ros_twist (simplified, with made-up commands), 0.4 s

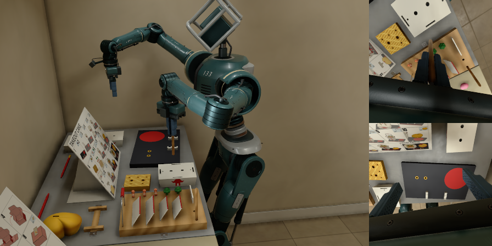R 498 -228 342, 0 0 -100, -1 -100 0, 110. L 316 183 271, -2 -1 -100, -54 84 0, 9. Base. Camera 623 1422 836, -26 -89 -38, -96 29 -2

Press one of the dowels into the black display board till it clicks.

right_twist: {linear: {x: 0.000, y: 0.000, z: 0.000}, angular: {x: 0.00, y: 0.00, z: 0.00}}
right_gripper: {position: 0.110}
left_twist: {linear: {x: 0.026, y: -0.234, z: -0.052}, angular: {x: 0.03, y: -0.02, z: -0.06}}
left_gripper: {position: 0.000}
cmd_vel: {linear: {x: 0.000, y: 0.000}, angular: {z: 0.000}}
